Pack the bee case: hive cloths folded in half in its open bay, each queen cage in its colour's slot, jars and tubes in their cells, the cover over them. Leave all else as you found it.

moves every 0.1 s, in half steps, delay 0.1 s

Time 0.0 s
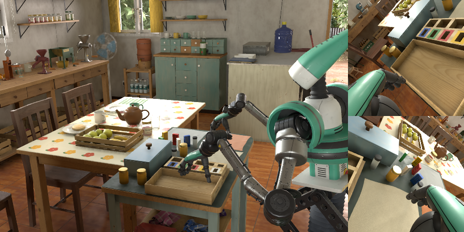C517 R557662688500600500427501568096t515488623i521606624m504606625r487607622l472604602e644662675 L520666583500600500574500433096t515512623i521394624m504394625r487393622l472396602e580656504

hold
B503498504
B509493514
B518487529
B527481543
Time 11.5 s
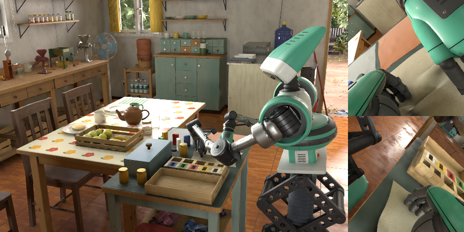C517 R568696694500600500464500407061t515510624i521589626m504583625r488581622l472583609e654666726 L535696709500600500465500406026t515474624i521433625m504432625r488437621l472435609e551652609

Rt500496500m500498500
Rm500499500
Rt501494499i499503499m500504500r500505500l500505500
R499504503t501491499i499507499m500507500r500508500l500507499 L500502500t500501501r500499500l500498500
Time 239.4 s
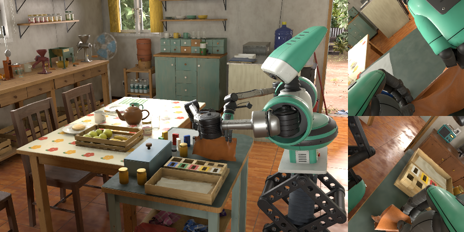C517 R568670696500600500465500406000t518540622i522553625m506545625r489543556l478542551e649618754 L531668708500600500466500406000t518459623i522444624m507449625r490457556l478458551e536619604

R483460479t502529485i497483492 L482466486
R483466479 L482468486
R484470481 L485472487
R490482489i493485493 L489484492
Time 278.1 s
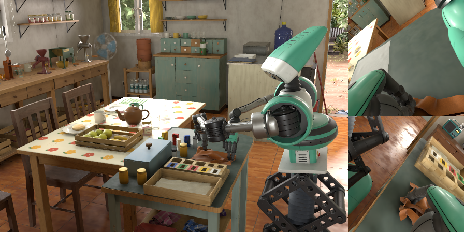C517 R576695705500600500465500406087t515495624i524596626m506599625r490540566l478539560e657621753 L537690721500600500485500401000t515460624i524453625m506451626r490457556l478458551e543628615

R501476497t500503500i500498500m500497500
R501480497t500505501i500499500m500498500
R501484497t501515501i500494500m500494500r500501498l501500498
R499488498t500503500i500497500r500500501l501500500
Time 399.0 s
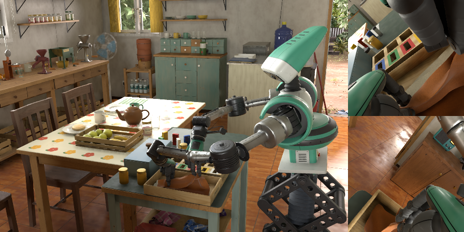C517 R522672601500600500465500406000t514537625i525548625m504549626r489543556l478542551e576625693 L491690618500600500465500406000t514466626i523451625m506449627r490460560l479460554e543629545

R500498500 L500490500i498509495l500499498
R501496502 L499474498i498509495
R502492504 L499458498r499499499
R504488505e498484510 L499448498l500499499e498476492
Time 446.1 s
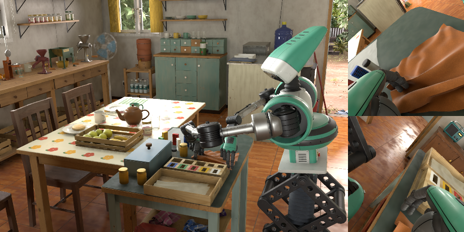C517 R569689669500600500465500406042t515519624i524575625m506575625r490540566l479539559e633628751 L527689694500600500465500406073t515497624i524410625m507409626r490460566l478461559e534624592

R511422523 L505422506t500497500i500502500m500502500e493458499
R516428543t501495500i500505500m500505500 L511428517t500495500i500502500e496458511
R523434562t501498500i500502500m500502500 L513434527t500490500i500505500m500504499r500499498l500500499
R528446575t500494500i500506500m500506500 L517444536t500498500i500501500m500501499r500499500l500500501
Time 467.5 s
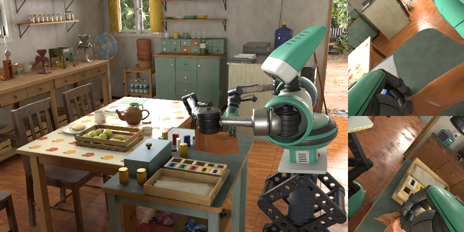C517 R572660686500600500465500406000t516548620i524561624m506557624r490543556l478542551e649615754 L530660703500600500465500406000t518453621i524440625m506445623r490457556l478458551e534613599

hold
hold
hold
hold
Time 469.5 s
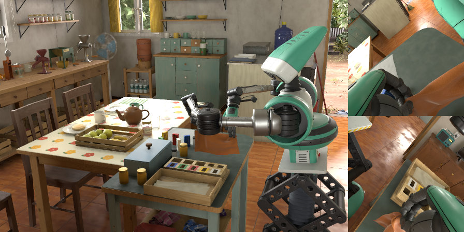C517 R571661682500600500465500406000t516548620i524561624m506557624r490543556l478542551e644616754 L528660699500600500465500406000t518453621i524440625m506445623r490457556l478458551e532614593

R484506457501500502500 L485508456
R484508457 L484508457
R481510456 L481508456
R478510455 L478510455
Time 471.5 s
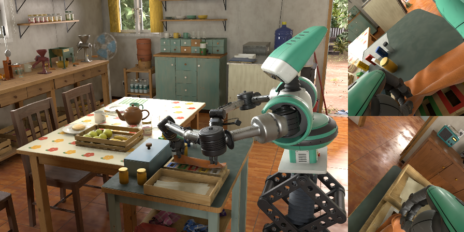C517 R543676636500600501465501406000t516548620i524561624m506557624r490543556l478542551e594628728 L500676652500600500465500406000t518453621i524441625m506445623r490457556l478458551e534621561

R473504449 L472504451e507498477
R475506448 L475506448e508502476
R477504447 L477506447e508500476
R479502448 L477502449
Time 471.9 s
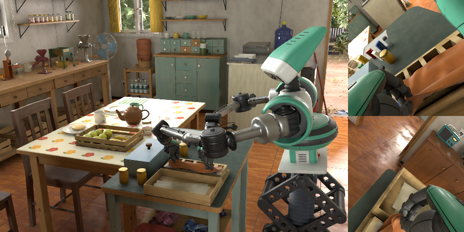C517 R537678626500600501465501406000t516548620i524561624m506557624r490543556l478542551e587628719 L494677642500600500465500406000t518453621i524441625m506445623r490457556l478458551e536621556

R479502448 L480502450
R482502449 L480500450
R482500449 L482502449
R483502451 L483502451
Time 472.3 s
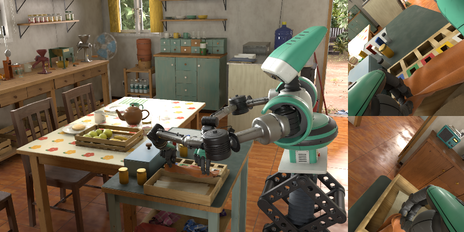C517 R532678615500600501465501406000t516548620i524561624m506557624r490543556l478542551e582629709 L490678631500600500465500406000t518453621i524441625m506445623r490457556l478458551e537621552

R483506451 L484506452
R484512452 L484512457
R485518456 L484520459
R485522460 L486522462
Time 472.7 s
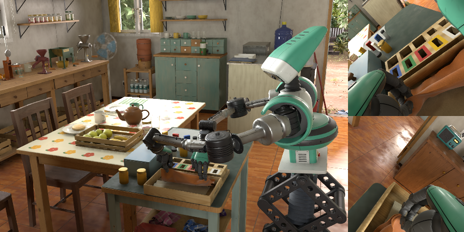C517 R529680605500600501465501406000t516548620i524561624m506557624r490543556l478542551e579630698 L486680622500600500465500406000t518453621i524441625m506445623r490457556l478458551e539622549

R487526464 L488526466e504502494
R489530468 L488530470e503504496
R493532477 L491530478e502508499
R497530488 L496530487e503510501
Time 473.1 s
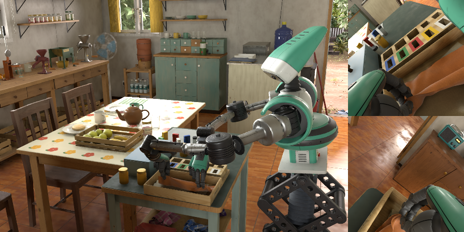C517 R526686598500600501465501406000t516548620i524561624m506557624r490543556l478542551e578633691 L483686615500600500465500406000t518453621i524441625m506445623r490457556l478458551e539623548

R498516496 L498516496501500502500
L500506500
hold
R500500500
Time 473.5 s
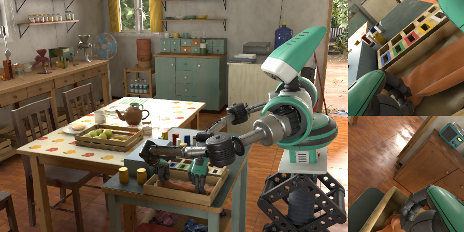C517 R526689597500600500465500406000t516548620i524561624m506557624r490543556l478542551e578634690 L483689614500600500465500406000t518453621i524441625m506445623r490457556l478458551e539624548

hold
Lt499490496
Rt501509496 Lt499492497i498508497m500505498
Ri499492498m499494498 Lt499493497i498507497m500504498
Rt500503499i499494499m500496499r500499502l500499501 Lt498498499i499505498m500502499r500501502l500501501
Rt499492502i500498500m500501500r500498507l500499503 Lt497507502i500501499m500497500r500501504l501501503
Rt499485503i500501500m501504501r500498506l501497506 Lt497514504i500499501m500494502r500504507l501502507
Rt499484503m500505501l501498507 Lt497515504i500498501m501493502r500502508l500501505
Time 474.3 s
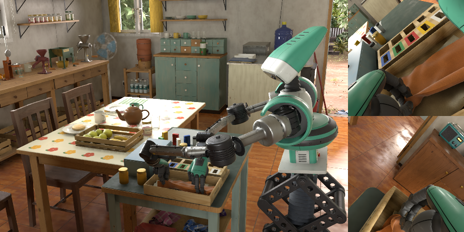C517 R526689597500600500465500406000t516545622i524559625m506557624r490541560l478541553e578634690 L483689614500600500465500406000t517456622i523441624m506444624r490458559l478459552e539624548

Rt500490502r500500502 Lt499510502l500501503
Rt500496501i500501501r500500502 Lt500504500m500499500l500500502
Rr500500502
Rt500497500i500503500m500503500r500500502l500500501 Lt500501500i500498500m500499500r500500501l500500502
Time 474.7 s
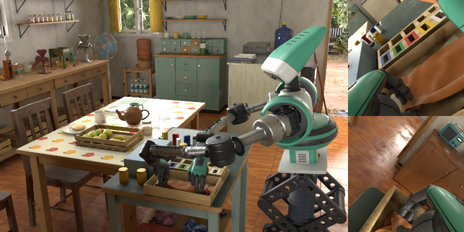C517 R526689597500600500465500406015t515532624i524562626m506562625r490540564l479539559e578634690 L483689614500600500465500406015t515468624i523439626m506438625r490460565l478460558e539624548

Rt500496500i500504500m500504500r500500502 Lt500504500i500496500m500496500
hold
hold
Rt500498500i500502500m500502500 Lt500502500i500498500m500498500l501500501
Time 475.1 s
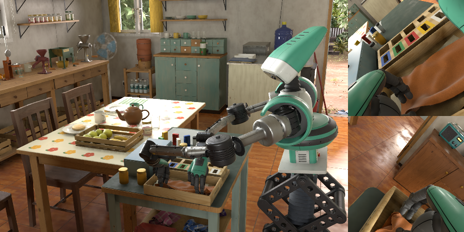C517 R526689597500600500465500406022t515528624i524565626m506565625r490540566l478539560e578634690 L483689614500600500465500406023t515472624i524435626m506434625r490460566l478461559e539624548

Rt500497500i500503500m500504500 Lt500503500i500496500m500497500
Rt500497500i500503500m500503500 Lm500497500
hold
hold
hold
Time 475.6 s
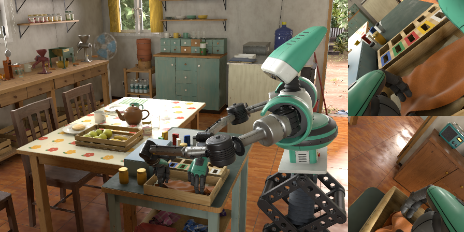C517 R526689597500600500465500406028t515525624i524569626m506568625r490540566l478539560e578634690 L483689614500600500465500406029t515475624i524431626m506431625r490460566l479461560e539624548

R501492497m500501501 L501494497
R501484497 L501486497
R500478496m500501500 L498478496
R498474496e496482500 L498474496
R497470493 L498470492
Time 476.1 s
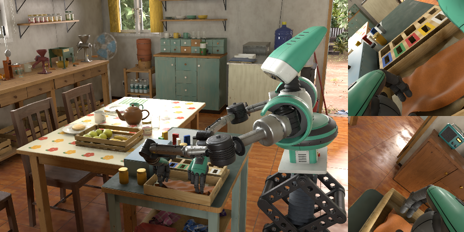C517 R526686596500600500465500406029t515525624i524569626m506569625r490540566l478539560e577632690 L483686613500600500465500406029t515475624i524431626m506431625r490460566l479461560e540623547

R498466492t500499500i500501500m500501500 L498466492t500502500i500499500m500499500
R500462496 L499460494
R504454503t500497500i500503500m500502500 L503452501t500503500i500498500m500498500
R513442518t500496500i500503500m500503500 L511442517t500503500i500497500m500497500
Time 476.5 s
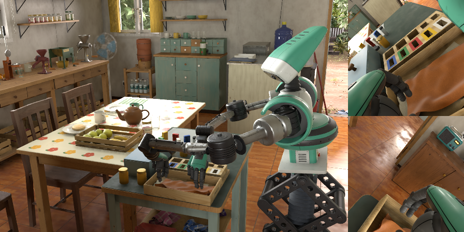C517 R525679595500600500465500406030t515524624i524570626m506570625r490540566l478539560e576628690 L483679612500600500465500406031t515476624i524430626m506430625r490460566l479461560e540620545

R525432534t500498500m500502500e499460549 L521434534
R536426547t500496500i500504500m500504500e503446565 L529428546t500504500i500496500m500496500
R539430552e507446565 L531428550
R528456535 L521454534
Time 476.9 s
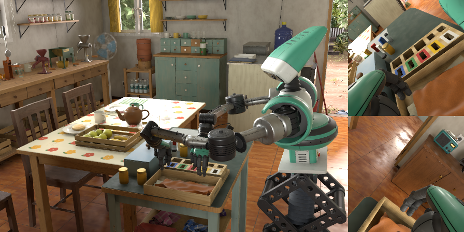C517 R531665602499600500465500406038t515520624i524574626m506574625r490540566l478539560e577619701 L487665619499600500465500406038t515480624i524426626m506427625r490460566l479461560e540616545

R511482513 Lm500499500
hold
hold
R500500500
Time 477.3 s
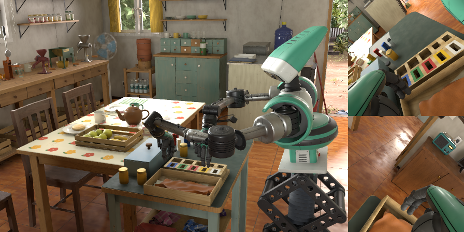C517 R533661605500600500465500406041t515519624i524575626m506575625r490540566l478539560e577617703 L489661622500600500465500406041t515481624i524425626m506425625r490460566l479461560e539615546

L503498501
R502498504
hold
hold
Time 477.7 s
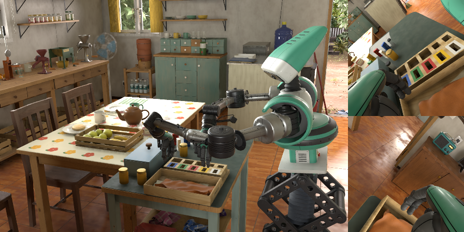C517 R533661605500600500465500406041t515519624i524575626m506575625r490540566l478539560e578617703 L489661622500600500465500406041t515481624i524425626m506425625r490460566l479461560e539615546

hold
B501497495
B503488482
B505476464
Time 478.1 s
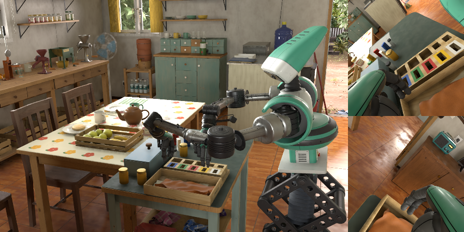C517 R533661608500600501464501407041t515519624i524575626m506575625r490540566l478539560e579617706 L489661625500600501464501407041t515481624i524425626m506425625r490460566l479461560e538615549

B506465448
B507458438
R504498509 B507456436
B507460441
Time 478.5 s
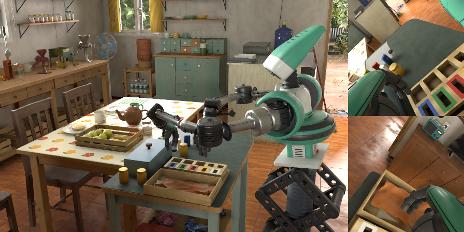C517 R535661643500600500449500414041t515519624i524575626m506575625r490540566l478539560e597617730 L495661667500600500449500414041t515481624i524425626m506425625r490460566l479461560e531615582

B506469452
B504480469
L496500491
hold
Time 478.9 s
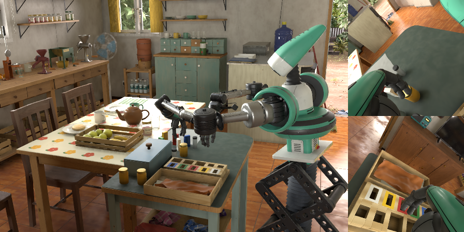C517 R540661662500600500441500420041t515519624i524575626m506575625r490540566l478539560e610618743 L502661690500600500441499420041t515481624i524425626m506425625r490460566l479461560e529615602

hold
hold
hold
hold
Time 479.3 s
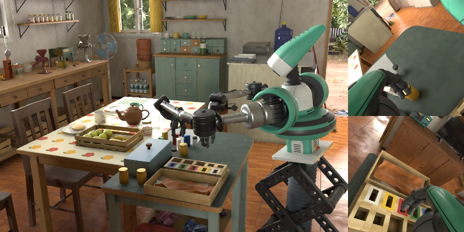C517 R540661660500600500441500419041t515519624i524575626m506575625r490540566l478539560e609617742 L501661688500600500441500419041t515481624i524425626m506425625r490460566l479461560e529615601

hold
hold
hold
hold
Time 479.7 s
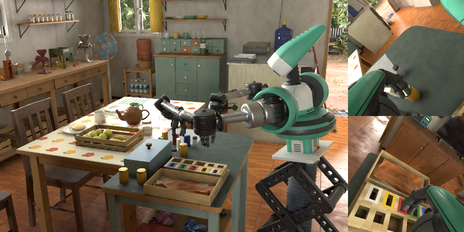C517 R540661661500600500441500419041t515519624i524575626m506575625r490540566l478539560e610617743 L502661689500600500441500419041t515481624i524425626m506425625r490460566l479461560e529615601

R516496528500506500500t500501500i500499500m500499500 L513496514500494500500t500499500i500501500m500501500
R529494555500512500500t501505500i500497500m500498500 L525494528500490500500t500498500i500503500m500503500
R535492572500516500500t501512498i499494499m500495499r500500498l501501498 L534492537500488500500t501495499i500504499m500503499r500500499l500500499
R535492576500516500500t500503500i500496500m500496500r500500501l501500500 L533492540500486500500t500498500i500503500m500502500r500500499l500501500
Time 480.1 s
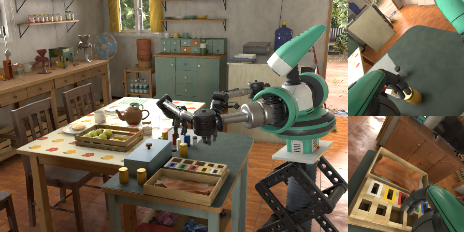C517 R544660670500600500435500424034t515523624i524572625m506573625r490540565l479539559e616617750 L506660693500600500445500416037t515479624i524428625m506427625r490460566l479461560e529615602

R534494579500518500500t500504499i500497499m500497499r500499500l500500499e557490557 L532494538500484500500t500497500i500502500m500502500
R532494580500518500500t500498501i500499500m500499500r500500501l500500501 L530496539500484500500t501492499i500504499m500504499r500500498l500500498
R529494584499518498500t500501500i500499500m500499500 L531496541500484500500t500498500i500502500m500503500r500500501l500499500
R528496586499518498500t501508499i500496500m500496500r500501498l500500498 L533496544500484500500t500497500i500503500m500502500r499500500
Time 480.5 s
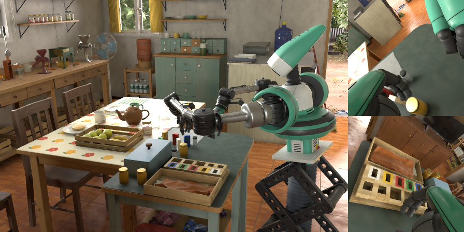C517 R551659686499600500426500433029t515525624i524570625m506570625r490540566l479539559e629616762 L512659702500600500455500411027t516473623i524431625m506431624r490460565l479461558e529615604

R527496589500518500500t500501500i500498500m500497500r500500501l500500501 L531496545500484500500t499502501i500500501r500500501l500500501e496490520
R526496590500520500500t500504500i500498500r500500499l500500499 L531496545500484500500t500499500i500501500m500501500
R524498591501520497500t499498501m500499501r500500501l500500501 L529496546500482500500t501491498i500504499m500505499r500500498l500500499
R522500592501520497500t500501500m500499500 L529498546500482500500t500496500i500505500m500504500r500500501l501500500
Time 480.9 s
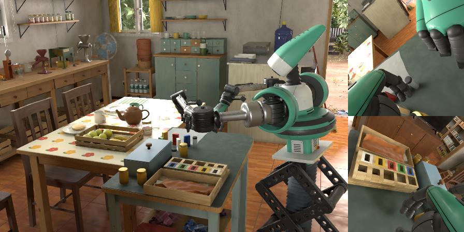C517 R556659705500600500417500444022t515529624i524567625m506567625r490540565l478539559e643616770 L518659711500600500466500406025t515472624i524433625m506432625r490460565l478461559e528614608

R517498594500522500500t500508498i500495499m500495499r500500499l500500499e567492523 L527498547500482500500m500504500r500500501
R516498597500522500500t500503500i500496500m500496500r500500501l501500500e565490520 L525500548500482500500t499500500i500501500m500501500r500500501
R514500602500524500500m500496501e560494513 L523502551501482502500t501490498i499505499m500505499r500499498l500500498
R511502606502524499500i500501501m500501501r500500501e556498511 L520502555501482502500t500498501i500503500m500504501r500499500l500500501
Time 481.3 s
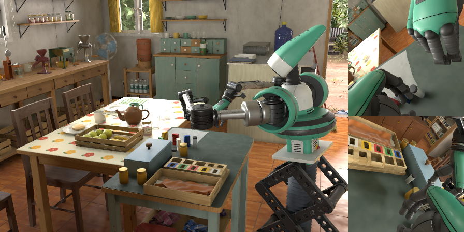C517 R560659725500600500409500458015t515533624i524563625m506563625r490540566l479539559e657615774 L523659721500600500479500402016t515468623i523437625m506437624r490460566l479461559e528613615

R508504609502524499500t501507498i499497499m500497498r500500499l500500499e553500508 L516502557500480500500t500499501m500503501r500500501l500500501
R507506610500524500500t500502500i500496500m500496499r499500500l500500501e545498505 L513506558500480500500m500500501r500500501l500500501
R503506612500524500500t500502500m500496500 L509508560500482500500t501491498i499505499m500504498r500500498l500500498
R498506610500524500500t499500501r500500501l500500501 L508508558501482502500t500496500i500504500m500504500r500501500l500501500
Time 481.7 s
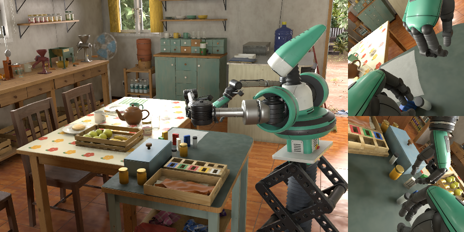C517 R561660748500600500403500474009t516535623i523560625m506559625r490540566l479539560e666615775 L526660733501600500492500400010t515465624i523440625m506440625r490459566l479461559e528612626

R492508604500524500500i500497500m500497501 L506508559501482502500t500497499i500502499m500503499r500501500
R488510599500524500500t500502500i500498500m500499500l500500499 L506510557501482502500t499503501i501500500m500500501r500500501l500500501
R481510594502524499500t500500501m500499500l501500500 L504510554500482500500t499498501i500504501m500504501
R475512586502522499500t500503500i500496500m500495500l501500500 L503512552500482500500t499499501i500502501m500504501
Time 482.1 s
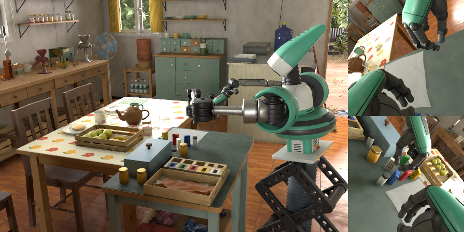C517 R559662769500600499400500491006t515537624i524558625m506558625r490540566l479539559e667616775 L527662745500600500505500400005t515463624i524443625m506443625r490460566l478461559e531612637

R469514573503520501500t500503500i500496500 L501514548500484500500t500496500i500505500m500505500
R464518564501518502500t500505500i500495500m500495500e470500497 L502520546501484502500t500495500i500505499m500504499
R462528559501516502500t500504500i500495500m500496500 L502528541501486502500t501494498i500504499m500503498e517502540
R461536557500514500500t500504500 L503538539501488502500t501487495i498507497m499506496r500500497l501500498
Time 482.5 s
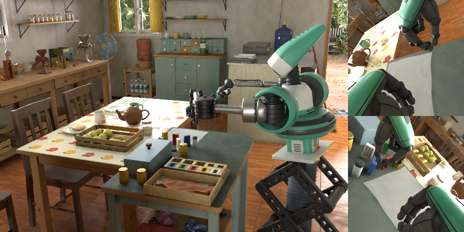C517 R552666783500600500400500504000t515540624i524553625m506552625r490540566l479539560e660617774 L528666755500600500516500401000t515459624i524448625m506448625r490460566l478461559e535612647

R461548552500512500500t500505499i499497499m500497499r500500499 L500546538500490500500t502479491i497511496m499510495
R459554549503512501500t501512496i498494498m499493497r500500497l500500498 L501554535500490500500t501488496i498507498m499506498r500500497l501499497
R458556547503510501500t501513495i498494497m499493496l500500497 L500558531500492500500t501498499i500502499m500502500r500500497l501499497
R461552539500508500500t500504499i500498500m500498499r500500497l501500497 L498552528503492501500t500499500i500502499m500501500r500500497
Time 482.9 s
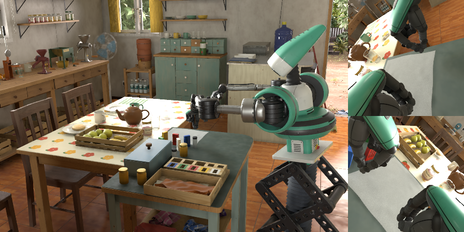C517 R544677794500600500401500512000t515543624i523551625m506550625r490540564l479539558e649621771 L528677762500600499523499403000t515457624i523450625m506450625r490460562l479460556e540617655

R476532523501506502500i500498499r500500497l500500497 L499534516r500500497l500500498
R490514507r500500497 Lr500499498l499500498
Rt500503499r500501498l500501499 Ll500500499
Rt501504498 L502496499r499499500
